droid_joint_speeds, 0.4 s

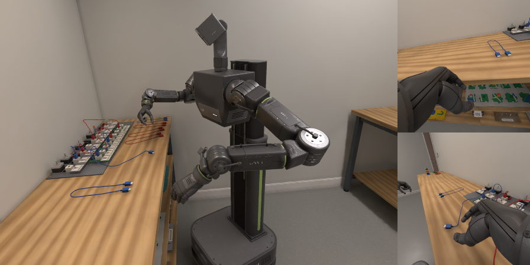R joints -42 57 45 126 110 -63 7, 336 -299 132, -16 68 -72, 97 23 0, 16, tips 12 19 104, 13 60 105, 5 37 62, -8 34 55, -18 33 50. L joints -22 66 11 122 72 -47 32, 425 299 50, -1 -48 -88, -100 0 1, 17, tips 12 -19 104, 13 -60 105, 5 -36 62, -8 -34 56, -18 -33 50. Torso joints 686. Base. Camera 665 924 526, -43 -83 -36, -88 48 -6

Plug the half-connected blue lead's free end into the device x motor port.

[0.00, 0.00, 0.00, 0.00, 0.00, 0.00, 0.00, 0.80, 0.000, 0.000, 0.000, 0.000, 0.000, 0.000, 0.000, 0.000, 0.000, 0.000, 0.000, 0.000, 0.000, 0.000, 0.000, 0.00, 0.00, -0.01, 0.00, 0.00, 0.00, 0.00, 0.79, 0.000, 0.000, 0.000, 0.000, 0.000, 0.000, 0.000, 0.000, 0.000, 0.000, 0.000, 0.000, 0.000, 0.000, 0.000, 0.000, -0.050, -0.088, 0.542]
